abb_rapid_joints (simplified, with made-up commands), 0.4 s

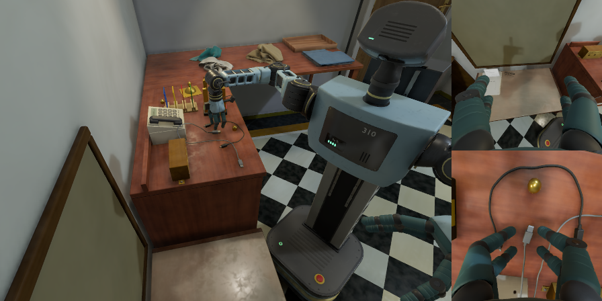R joints 104 134 -98 118 -97 97 94, 189 -563 54, 0 0 -100, 34 94 0, 32, tips 19 -24 131, 19 24 131, -19 24 131, -19 -24 131. L joints 25 59 16 136 -90 85 -78, 428 218 288, 63 -54 -56, -62 -78 6, 112, tips 19 66 131, 19 -66 131, -19 -66 131, -19 66 131. Torso joints 599. Base. Camera 756 173 715, -48 -57 -67, -75 66 -2
T_ROB_R: MoveAbsJ [104.0,134.1,-97.6,117.8,-97.4,96.9,93.7], v10, fine, tool0;
T_ROB_R: g_MoveTo 32.3;
T_ROB_R: Set_thumb [18.6,-24.2,131.2];
T_ROB_R: Set_index [18.6,24.4,131.0];
T_ROB_R: Set_middle [-18.6,24.4,130.8];
T_ROB_R: Set_ring [-18.6,-24.4,131.0];
T_ROB_L: MoveAbsJ [24.6,58.7,15.8,135.9,-90.4,84.6,-77.9], v10, fine, tool0;
T_ROB_L: g_MoveTo 111.7;
T_ROB_L: Set_thumb [18.6,66.1,131.0];
T_ROB_L: Set_index [18.6,-66.1,131.0];
T_ROB_L: Set_middle [-18.6,-66.2,131.0];
T_ROB_L: Set_ring [-18.6,66.2,131.0];
Set_torso [598.9];
Set_base [0.0,0.0,0.0];

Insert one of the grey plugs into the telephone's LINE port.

T_ROB_R: MoveAbsJ [103.4,133.6,-97.2,117.7,-97.1,96.5,86.4], v10, fine, tool0;
T_ROB_R: g_MoveTo 32.5;
T_ROB_R: Set_index [18.6,24.2,131.0];
T_ROB_R: Set_middle [-18.6,23.9,130.7];
